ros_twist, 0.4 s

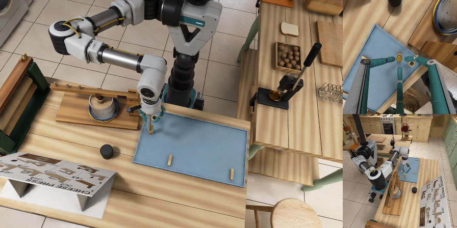R 481 -55 119, -1 0 -100, -98 -18 1, 32, tips 0 -22 200, 19 11 199, -19 11 200. Base. Camera 934 81 1079, -48 -6 -88, -26 96 8

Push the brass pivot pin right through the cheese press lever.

twist: {linear: {x: 0.000, y: 0.001, z: -0.017}, angular: {x: 0.00, y: 0.00, z: 0.00}}
gripper: {position: 0.032}
thumb: {thumb_x: 0.000, thumb_y: 0.000, thumb_z: 0.000}
index: {index_x: 0.000, index_y: 0.000, index_z: 0.000}
middle: {middle_x: 0.000, middle_y: 0.000, middle_z: 0.000}
cmd_vel: {linear: {x: 0.000, y: 0.000}, angular: {z: 0.000}}
